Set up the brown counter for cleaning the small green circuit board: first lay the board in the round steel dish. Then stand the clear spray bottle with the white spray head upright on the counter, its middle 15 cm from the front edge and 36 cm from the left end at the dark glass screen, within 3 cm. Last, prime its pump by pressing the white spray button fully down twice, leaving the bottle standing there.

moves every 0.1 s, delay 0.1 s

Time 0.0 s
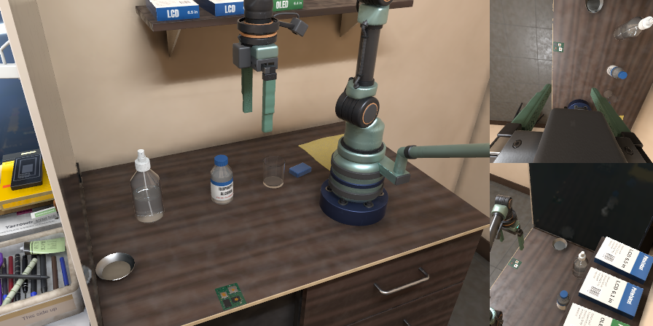C531 R506586428501600501462500592080

hold
R499507497500496500500
R497519493500491500500
R495533489500484500500
R493544485500476500488
R492551482500471500500
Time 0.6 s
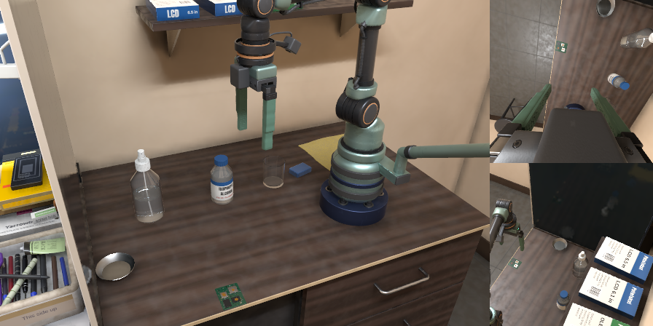C531 R505594426501600501450500586080

R492553481500469501500
R492552482499469501500
R492552482500470501500
R492553481500470500500
R492553481500470501500
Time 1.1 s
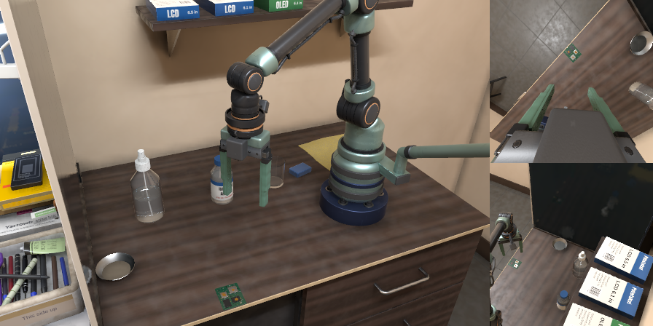C531 R500625415501600501409500542068

R492552481499469501500
R492551481499469501500
R491551481500470501500
R491551482500471501500
R493544484500475501500
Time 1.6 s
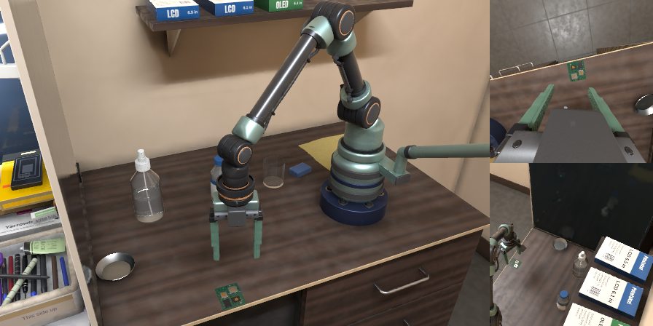C531 R496653405501600501401501487068

R495532488499482501500
R496518493499490501500
R498507497
R499501499500500500500
R500500500
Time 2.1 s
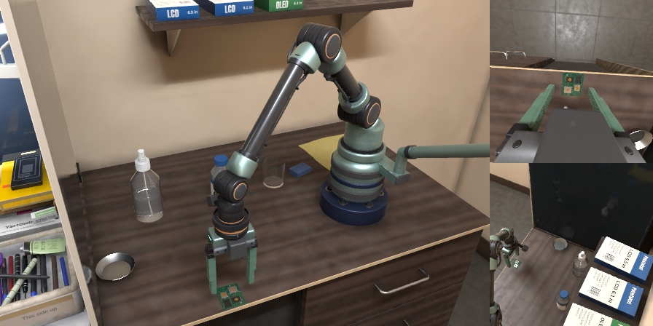C531 R494666401500600500407500464068

hold
R499505501
R497512501
R497517501
R499517501500501500493
